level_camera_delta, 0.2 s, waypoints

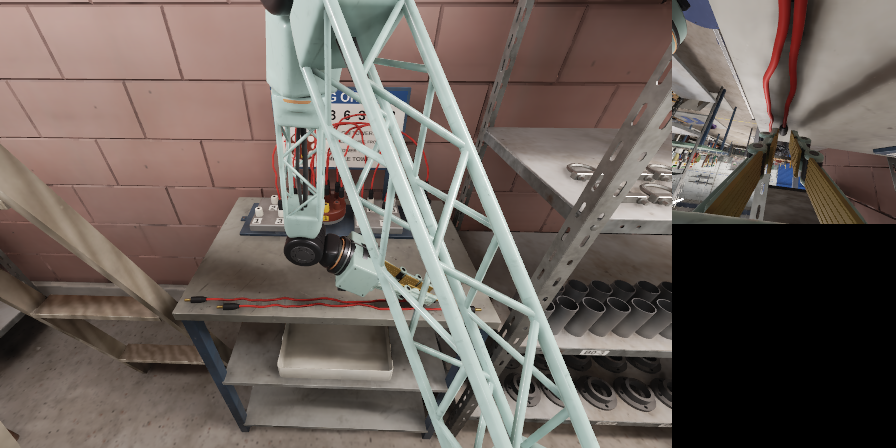R 225 578 481, 86 50 -1, 1 0 100, 23. Base. Head -12 37. Camera 612, 0 60 80, 100 0 0

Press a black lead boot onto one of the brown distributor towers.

R500503501500500500500 B500500500 E500500
